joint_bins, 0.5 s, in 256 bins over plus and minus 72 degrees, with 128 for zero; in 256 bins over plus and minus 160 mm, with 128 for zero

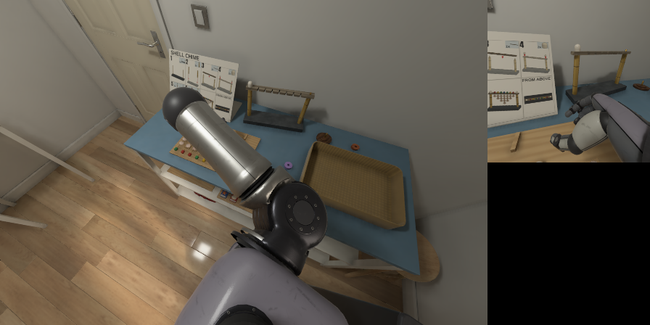R joints 107 8 -20 85 75 34 40, 542 -468 909, 66 -33 -68, -43 -90 4, 22, tips 13 15 104, 13 64 105, 5 37 62, -8 34 55. Torso joints 833. Base. Head -55 58. Camera 91 -59 1491, 30 -43 -85, -82 -57 0

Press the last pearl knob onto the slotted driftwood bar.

120 124 131 124 125 132 135 70 128 128 128 128 128 128 128 128 128 128 128 128 128 128 128 128 128 128
